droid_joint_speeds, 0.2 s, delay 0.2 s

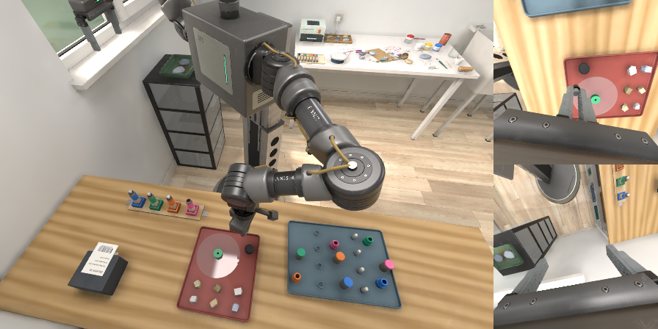R joints 158 25 -121 116 -74 54 -139, 390 -228 1351, 1 -9 -100, 79 61 -5, 110. L joints 91 71 -114 127 -71 -13 78, 345 432 937, 0 0 -100, 91 41 0, 11. Torso joints 825. Base. Camera 522 675 1646, -39 -50 -78, -78 63 -2

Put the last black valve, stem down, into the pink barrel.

[0.00, 0.00, 0.00, 0.00, 0.00, 0.00, -0.01, 0.00, 0.03, -0.75, 0.04, -0.03, -0.02, 0.07, 0.73, 0.93, 0.000, 0.000, 0.000, 0.00]
